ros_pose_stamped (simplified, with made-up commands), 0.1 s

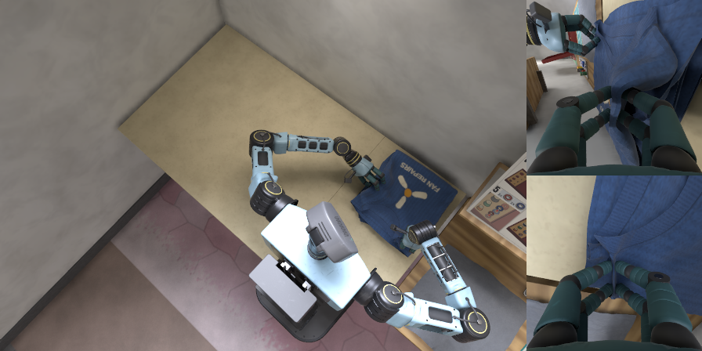R 364 -195 55, 6 2 -100, 94 32 7, 0, tips 19 -8 129, 19 7 129, -19 8 129, -19 -8 129. L 448 20 96, 4 -88 -46, -2 46 -89, 0, tips 19 10 128, 19 -6 126, -19 -8 127, -19 8 127. Base. Camera -130 -108 1700, 18 29 -94, 69 -72 -9
right_pose: {position: {x: 0.3636, y: -0.1950, z: 0.0545}, orientation: {x: 0.581, y: 0.813, z: 0.029, w: 0.019}}
right_gripper: {position: 0.0000}
right_thumb: {thumb_x: 0.0186, thumb_y: -0.0084, thumb_z: 0.1292}
right_index: {index_x: 0.0186, index_y: 0.0072, index_z: 0.1287}
right_middle: {middle_x: -0.0186, middle_y: 0.0080, middle_z: 0.1295}
right_ring: {ring_x: -0.0186, ring_y: -0.0079, ring_z: 0.1292}
left_pose: {position: {x: 0.4483, y: 0.0203, z: 0.0960}, orientation: {x: -0.021, y: 0.855, z: -0.518, w: 0.012}}
left_gripper: {position: 0.0001}
left_thumb: {thumb_x: 0.0190, thumb_y: 0.0102, thumb_z: 0.1275}
left_index: {index_x: 0.0186, index_y: -0.0061, index_z: 0.1262}
left_middle: {middle_x: -0.0186, middle_y: -0.0078, middle_z: 0.1274}
left_ring: {ring_x: -0.0186, ring_y: 0.0078, ring_z: 0.1272}
base: {forward: 0.0000, left: 0.0000, turn_left: 0.000}

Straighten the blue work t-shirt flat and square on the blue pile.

right_pose: {position: {x: 0.3620, y: -0.1939, z: 0.0641}, orientation: {x: 0.581, y: 0.813, z: 0.029, w: 0.019}}
right_thumb: {thumb_x: 0.0185, thumb_y: 0.0183, thumb_z: 0.1115}
right_index: {index_x: 0.0186, index_y: -0.0304, index_z: 0.0978}
right_middle: {middle_x: -0.0186, middle_y: -0.0307, middle_z: 0.0966}
right_ring: {ring_x: -0.0186, ring_y: 0.0306, ring_z: 0.0974}
left_pose: {position: {x: 0.4444, y: 0.0226, z: 0.1054}, orientation: {x: -0.021, y: 0.855, z: -0.518, w: 0.012}}
left_gripper: {position: 0.0000}
left_thumb: {thumb_x: 0.0189, thumb_y: -0.0127, thumb_z: 0.1140}
left_index: {index_x: 0.0186, index_y: 0.0259, index_z: 0.1020}
left_middle: {middle_x: -0.0186, middle_y: 0.0263, middle_z: 0.1009}
left_ring: {ring_x: -0.0186, ring_y: -0.0260, ring_z: 0.1016}
base: {forward: -0.0001, left: 0.0000, turn_left: 0.000}
